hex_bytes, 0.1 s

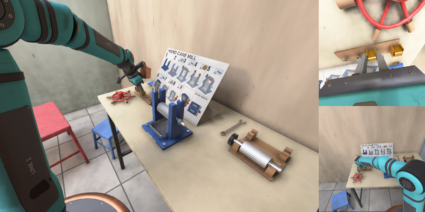R -117 409 802, 29 93 21, -58 0 82, 27. Camera 448, -1 54 84, 100 1 0

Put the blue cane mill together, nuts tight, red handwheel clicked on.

7D87FF7A3800800800FF0
